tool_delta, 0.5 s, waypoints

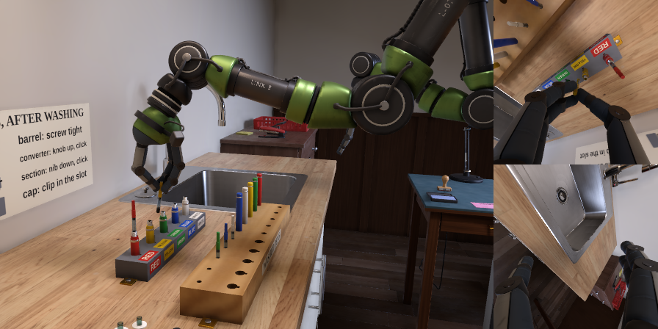R 259 164 1352, -56 70 45, -54 -72 44, 126, tips 0 -75 146, 12 74 147, -12 74 147. L -166 207 811, -2 98 18, -84 8 -54, 0, tips 0 7 144, 12 -6 147, -12 -3 145. Base. Camera 365, 0 20 98, 100 -2 0

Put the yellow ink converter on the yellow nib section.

R500500500i500500500m500500500 L495518509502502500500t500495498i500509496m500502499 B500500500
